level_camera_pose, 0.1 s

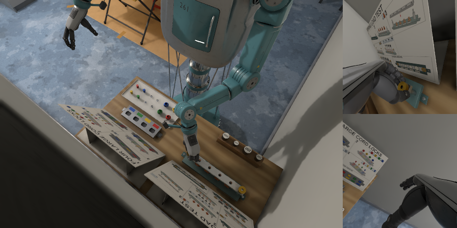R -386 634 700, 0 100 0, -74 0 -68, 96, tips 15 -12 123, 21 106 124, 4 106 125. L 69 886 273, 0 100 0, -38 0 92, 22, tips 17 -25 124, 24 -61 126, 6 -63 125. Base. Camera 974, -1 88 47, 100 1 0
R404658425500600500426500432096t500500500i500500500m500500500 L517721318500600500462500592022t500500500i500500500m500500500 B500500500

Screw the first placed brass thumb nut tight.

L517721318500600501509499600007t499485496i499507498m500506498
